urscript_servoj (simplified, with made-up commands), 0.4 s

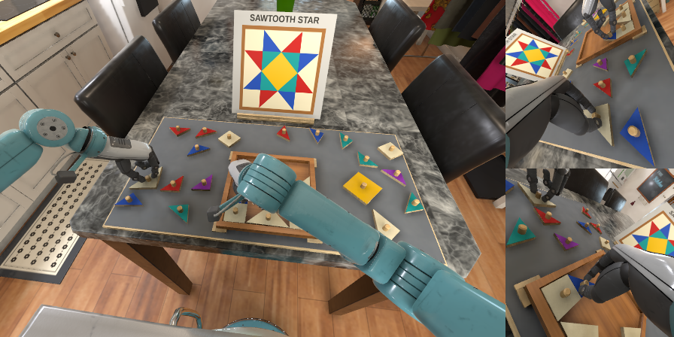R joints 41 3 -62 108 8 -92 45, 409 73 954, 3 2 -100, 91 41 3, 2, tips 15 35 124, 16 60 126, 7 44 63. L joints 21 60 -19 104 83 -66 -36, 435 323 948, 0 0 -100, -58 82 0, 5, tips 15 -32 124, 15 -61 126, 6 -44 74. Torso joints 368. Base. Camera 123 9 1418, 62 8 -78, 13 -99 0
right: servoj([0.7165, 0.0507, -1.0857, 1.8888, 0.1451, -1.6115, 0.7794])
right: rq_move(251)
right: set_thumb([0.015, 0.035, 0.124])
right: set_index([0.016, 0.060, 0.126])
right: set_middle([0.007, 0.044, 0.063])
left: servoj([0.3647, 1.0505, -0.3231, 1.8219, 1.4559, -1.1492, -0.6362])
left: rq_move(242)
left: set_thumb([0.015, -0.032, 0.124])
left: set_index([0.015, -0.061, 0.126])
left: set_middle([0.006, -0.044, 0.074])
set_torso([0.368])
set_base([0.000, 0.000, 0.0000])

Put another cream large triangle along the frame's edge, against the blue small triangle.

right: servoj([0.7161, 0.0508, -1.0866, 1.8881, 0.1439, -1.6104, 0.7798])
right: rq_move(230)
right: set_thumb([0.015, 0.030, 0.124])
right: set_index([0.016, 0.064, 0.126])
left: servoj([0.3646, 1.0503, -0.3249, 1.8208, 1.4538, -1.1504, -0.6362])
left: rq_move(255)
left: set_thumb([0.016, -0.045, 0.120])
left: set_index([0.018, -0.047, 0.121])
left: set_middle([0.006, -0.044, 0.071])
set_base([0.000, 0.000, -0.0001])
